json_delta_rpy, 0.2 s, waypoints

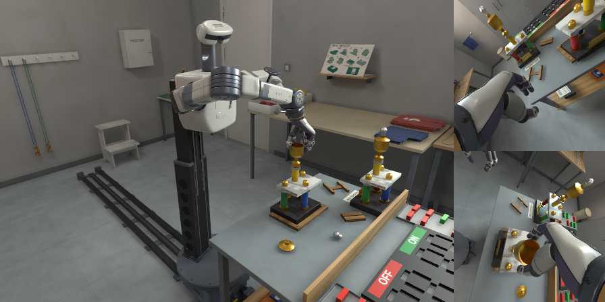R 504 -30 305, -17 -22 -96, 60 75 -27, 68, tips 15 5 124, 23 89 125, 6 88 126, -10 40 66, -21 39 59. L 401 300 202, 0 0 -100, -97 26 0, 35, tips 15 -22 124, 24 -72 125, 6 -72 126, -10 -40 66, -21 -39 60. Base. Camera 870 -1145 775, -50 78 -38, 85 53 -3

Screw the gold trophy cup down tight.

{"right": {"position": {"x": -0.1, "y": -1.1, "z": -0.5}, "rotation": {"roll": 0.0, "pitch": 0.1, "yaw": 26.5}, "thumb": {"thumb_x": 0.0, "thumb_y": -0.2, "thumb_z": 0.0}, "index": {"index_x": -0.1, "index_y": -0.1, "index_z": 0.0}, "middle": {"middle_x": 0.0, "middle_y": -0.7, "middle_z": 0.1}, "ring": {"ring_x": 0.0, "ring_y": 0.0, "ring_z": -0.4}, "little": {"little_x": -0.1, "little_y": 0.4, "little_z": -0.3}}, "left": {"position": {"x": 0.2, "y": -0.2, "z": 0.0}, "grip": 0.37, "thumb": {"thumb_x": -0.4, "thumb_y": 0.7, "thumb_z": 0.3}, "index": {"index_x": 0.0, "index_y": 0.1, "index_z": 0.0}, "middle": {"middle_x": 0.0, "middle_y": 0.0, "middle_z": -0.4}, "ring": {"ring_x": 0.0, "ring_y": 0.0, "ring_z": -0.5}, "little": {"little_x": 0.2, "little_y": 0.0, "little_z": 0.0}}, "base": {"forward": 0.1, "left": -0.1, "turn_left": 0.0}}
